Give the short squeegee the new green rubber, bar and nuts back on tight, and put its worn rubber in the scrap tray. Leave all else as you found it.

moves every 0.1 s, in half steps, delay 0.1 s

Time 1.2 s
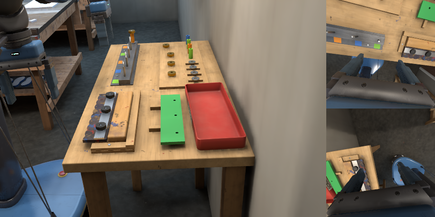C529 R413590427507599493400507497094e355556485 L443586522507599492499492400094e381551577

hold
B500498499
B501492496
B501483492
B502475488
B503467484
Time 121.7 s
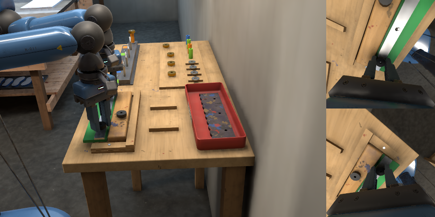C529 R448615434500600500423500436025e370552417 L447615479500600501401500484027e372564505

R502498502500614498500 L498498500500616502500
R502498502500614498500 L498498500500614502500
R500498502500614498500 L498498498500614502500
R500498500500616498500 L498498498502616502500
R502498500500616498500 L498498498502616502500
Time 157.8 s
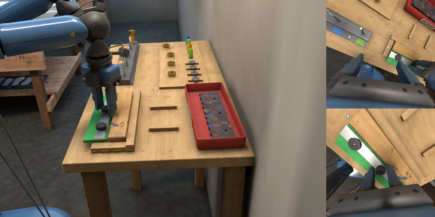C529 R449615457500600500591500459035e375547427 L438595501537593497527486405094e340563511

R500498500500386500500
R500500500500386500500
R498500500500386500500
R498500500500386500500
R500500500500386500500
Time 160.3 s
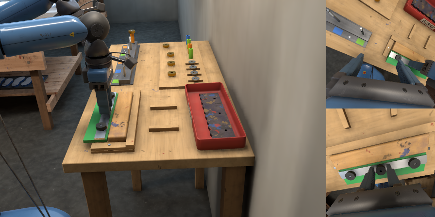C529 R448615457500600500498500400028e374547428 L438595501537593497527486405094e340563511

hold
hold
R500498500500508500500
R500498500500536500500
R500498500502570500500
R500498500502594500500
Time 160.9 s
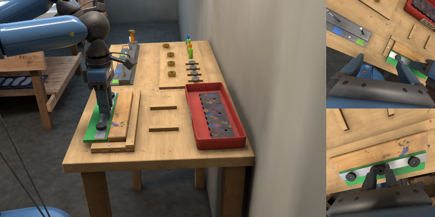C529 R448615457500600499487500401027e374547428 L438595501537593497527486405094e340563511

R500498500500608500500
R500498500500614500500
R500498500500614498500
R500498500500614498500
R500498500500616500500
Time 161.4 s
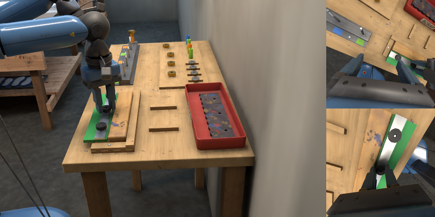C529 R448615457500600500409500459027e375547428 L438595501537593497527486405094e340563511

R500498500500614500500
R500498500500614498500
R500498500500614498500
R502498500500616498500
R502498500500616500500
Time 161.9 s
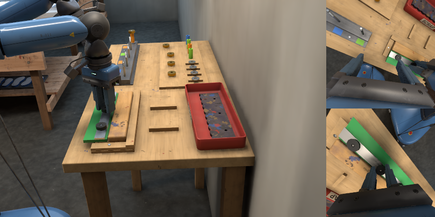C529 R448615457500600500422500563027e374547427 L439595501537593497527486405094e340563511

R500498500500614500500
R500498500500614498500
R500498500498616498500
R500498500500614500500
R500498500500614500500
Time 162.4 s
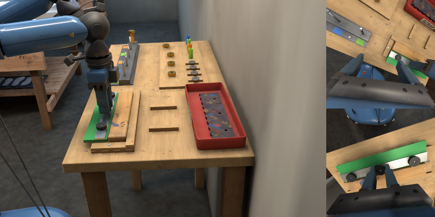C529 R449615457500600500521500598027e374547427 L439595501537593497527486405094e340563511

R500498500500614500500
R500498500500614500500
R500498500500616500500
R500498500500614500500
R500498500500614500500
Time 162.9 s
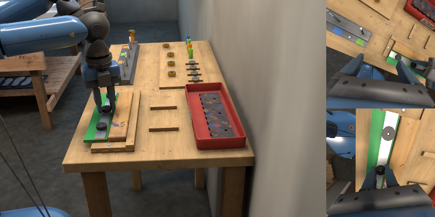C529 R449615457500600500597500525027e374547427 L439595501537593497527486405094e340563511

R500498500500614500500
R500498500500602500500
R498498500500584500510
R498498500500548500508
hold
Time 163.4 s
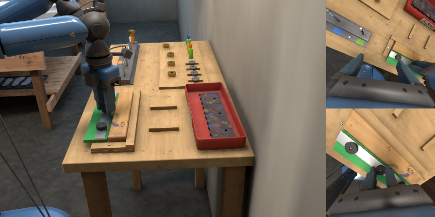C529 R449615457500600500574500433027e375547428 L439595501537593497527486405094e340563511

R500498500500502500500
hold
hold
hold
hold
R498500500500464500500
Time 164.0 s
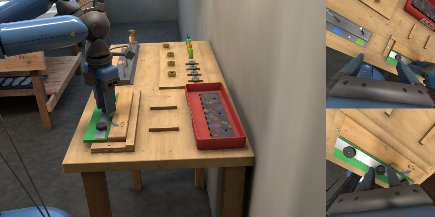C529 R449615457500600500570500428035e375547428 L439595501537593497527486405094e340563511

R498500500500426500500
R500500500500404500500
R500498500500392500500
R500498500500386500500
R500500500500386500500
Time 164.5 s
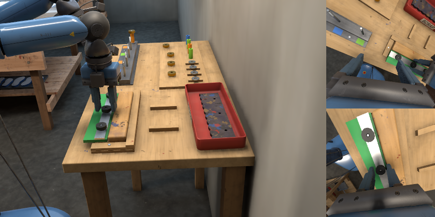C529 R449614457500600500600500500035e375547428 L438595501537593497527486405094e340563511

R500500500500386500500
R498500500500384500500
R498500500500386500500
R500500500500386500500
R500500500500386500500
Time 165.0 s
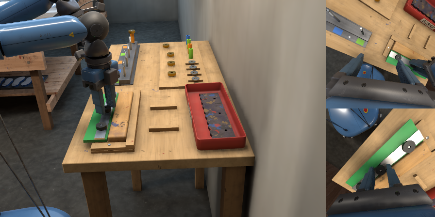C529 R448615457501600500545500589035e374547427 L438595501537593497527486405094e340563511

R500500500500386500500
R500500500498384500500
R500500500498384500500
R500498500500386500500
R500498500500386500500
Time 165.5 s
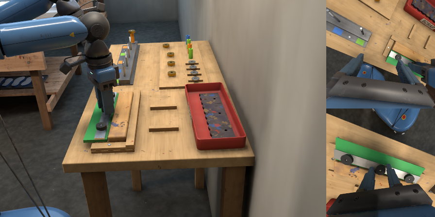C529 R449615457500600500441500581035e374547427 L438595501537593497527486405094e340563511

R500500500500386500500
R500500500500386500500
R500500500500386500500
R500500500500384500500
R500500500500384500500
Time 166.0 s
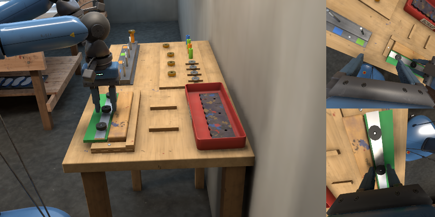C529 R449615457500600500401500484035e375547427 L438595501537593497527486405094e340563511

R500500500500386498500
R498500500500386498500
R498498500500388500500
R500498500500398500500
R500500500500416500465
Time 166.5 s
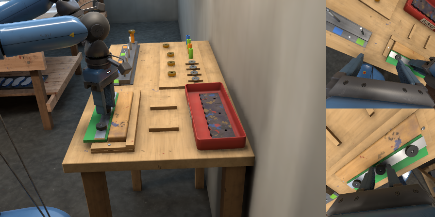C529 R449615457500600500468500405035e375547427 L438595501537593497527486405094e340563511

R500500500500452500500
R500500500500484500500
hold
R500500500500506500500
R500500500500536500500
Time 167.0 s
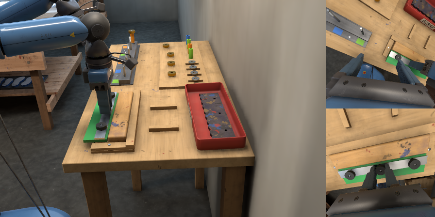C529 R449615457500600500498500400027e375547427 L438595501537593497527486405094e340563511

R500500500500570500500
R500500500500594500500
R500500500500608500500
R500500500500614500500
R500500500500614500500
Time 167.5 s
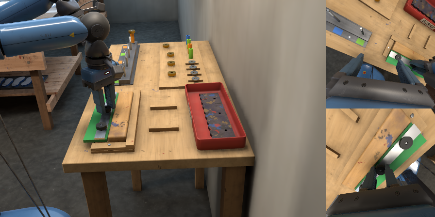C529 R449615457500600500427500431027e375547427 L438595501537593497527486405094e340563511

R500500500500614500500
R500500500500614500500
R500500500500616500500
R500500500500616500500
R500500500500614500500
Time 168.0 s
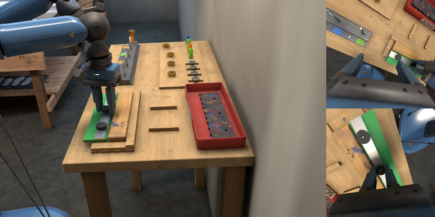C529 R449615457500600500406500534027e374547427 L438595501537593497527486405094e340563511

R500500500502614500500
R500498500502616500500
R500498500502616500500
R500498500502614502500
R500498500502614500500
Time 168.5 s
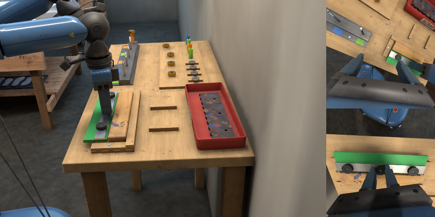C529 R449615457500600500488500599027e374547427 L439595502537593497527486405094e340563511

R500498500502616500500
R500498500502614500500
R500498500502614500500
R500498500502616500500
R500498500500614500500
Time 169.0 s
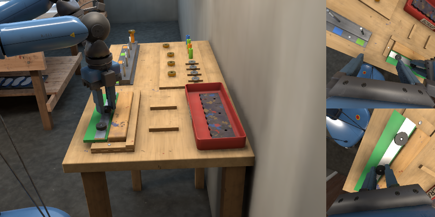C529 R449615457500600500583500555027e375547428 L439595502537593497527486405094e340563511

R500498500500614500500
R500498500500616500500
R500498500500614500500
R500498500500600500500
R500498500500584500510
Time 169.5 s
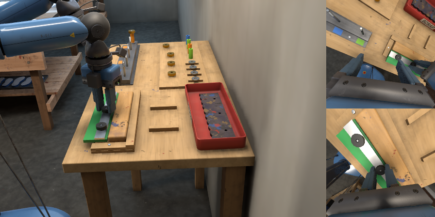C529 R449615457500600500588500452027e375547427 L438595501537593497527486405094e340563511

R500498500500550500508
hold
hold
hold
hold
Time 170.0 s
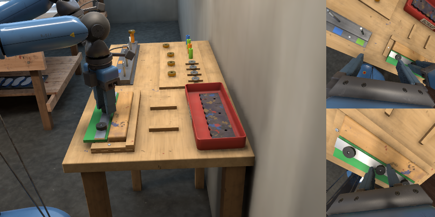C529 R449615457500600500570500428035e375547427 L438595501537593497527486405094e340563511

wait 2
R498500500500464500500
R498500500500426500500
R500500500500404500500
R500500500500392500500
R500500500500388500500
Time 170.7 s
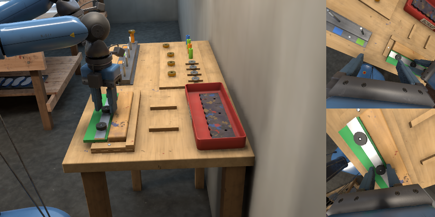C529 R449615457500600500598500478035e375547427 L438595501537593497527486405094e340563511

R500500500500386500500
R500498500500386498500
R500498500500386500500
R498500500500386500500
R500500500500384500500
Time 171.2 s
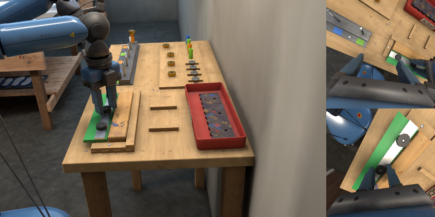C529 R449615457500600500564500577035e375547427 L438595501537593497527486405094e340563511

R500500500500386500500
R500500500500386500500
R500500500500384500500
R500500500500386500500
R500500500500386500500
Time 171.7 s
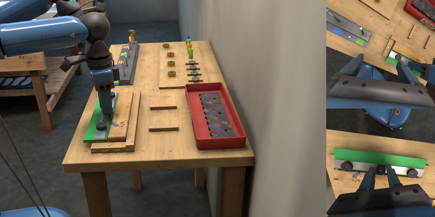C529 R449615457500600500460500591035e375547427 L438595501537593497527486405094e340563511

R498500500500386500500
R498498500500386498500
R500500500500386498500
R500500500500386500500
R500500500498384500500
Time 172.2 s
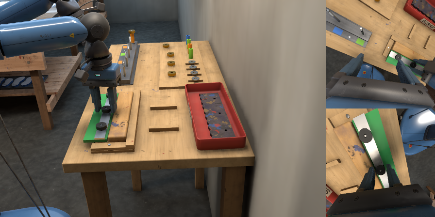C529 R449615457500600500400500506035e374547427 L438595501537593497527486405094e340563511

R500500500500384500500
R500500500500386500500
R500498500500386500500
R498500500500388500500
R500500500500398500500
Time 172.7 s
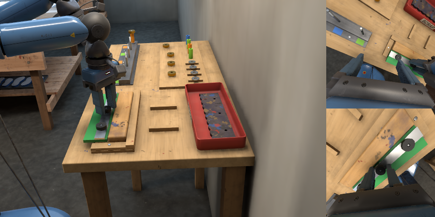C529 R449615457500600500450500414035e375547428 L438595501537593497527486405094e340563511

R500500500500416498465
R500498500500452498500
R500500500500484500500
hold
R500500500500506500500
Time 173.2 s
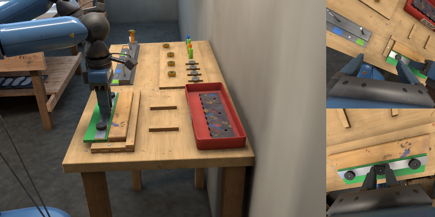C529 R449615457500600500499500400027e375547427 L438595501538593497527486405094e340563511

R500500500500534500500
R500500500500568500500
R500500500500592500500
R500500500500604500500
R500500500500608500500
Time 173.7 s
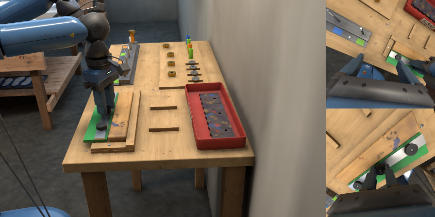C529 R449615457500600500445500416027e375547427 L438595501537593497527486405094e340563511

R500500500500610500500
R500498500500610500500
R500498500500610500500
R500498500500610500500
R500498500500610500500
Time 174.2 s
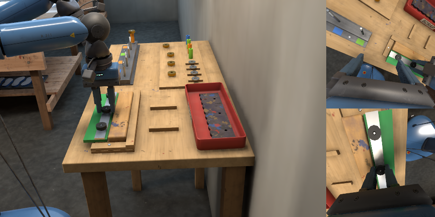C529 R449615457500600500400500506027e375547428 L439595501537593497527486405094e340563511

R500498500500610500500
R500498500500610500500
R500498500500612500500
R500498500500610500500
R500498500500610500500
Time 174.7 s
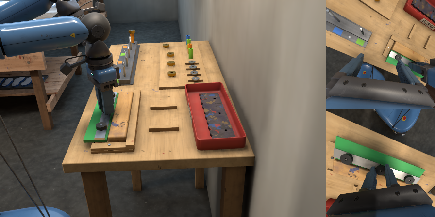C529 R449615457500600500457500590027e375547428 L439595501537593497527486405094e340563511

R498498500500608500500
R498498500500598500500
R500498500500586500500
R500498500500570500500
R500498500500560500500
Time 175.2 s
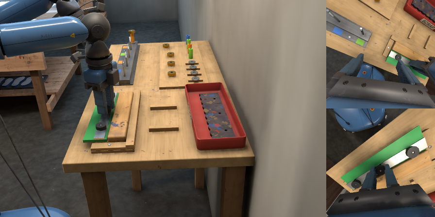C529 R448615457500600500545500589027e375547428 L438595501537593497527486405094e340563511

R500498500500558500500
R500498500500554498500
R500498500500532498500
R500498502500510500500
hold
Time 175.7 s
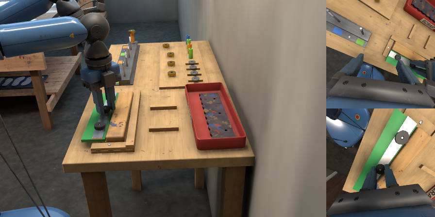C529 R448615456500600500577500564025e374547427 L438595501537593497527486405094e340563511

hold
hold
R502498502500518500500
R502498502500536500500
R502498502500542500500
R502498502500542500500
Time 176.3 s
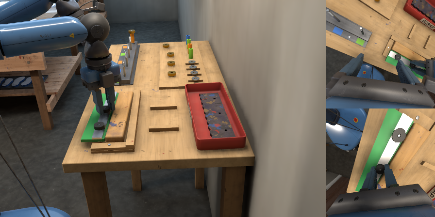C529 R448615456500600500585500553025e375547427 L438595501538593497527486405094e340563511

R502498502500538500500
R504498502500534498500
R504498502500532498500
R504498502502530498500
R504498502502522498500
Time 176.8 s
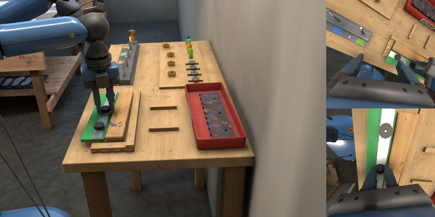C529 R448615456500600499597500525025e374547427 L438595501538593497527486405094e340563511

hold
hold
R506498503500532500500
R506498503500560500500
R506498503500576498500
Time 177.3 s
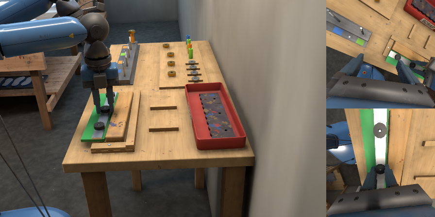C529 R448615456499600500600501510025e374547427 L438595501538593497527486405094e340563511

R506498503500582498500
R508498503500580498500
R508498501500570498500
R504498500500558498500
R502498498500548500500
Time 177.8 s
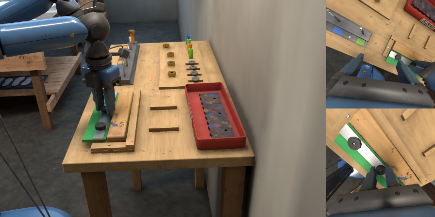C529 R448615457500600500583500445027e375547428 L438595502537593497527486405094e340563511

R500498498500544500500
R500500498500542500500
R502500498500526498500
hold
R502500498498506500500
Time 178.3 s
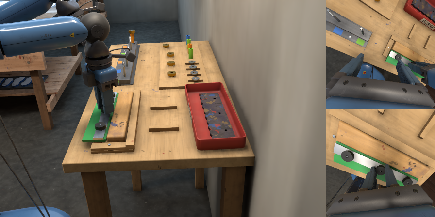C529 R448615457500600501559500419026e375547427 L438595502538593497527486405094e340563511

hold
hold
R502500498500504500512
hold
hold
hold
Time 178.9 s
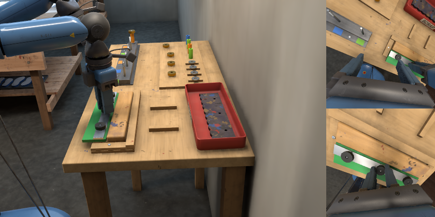C529 R448615457500600500557500418026e375547428 L438595502538593497527486405094e340563511

hold
R498500498500500500500
R498496500
R498482500
R498466496500500498540
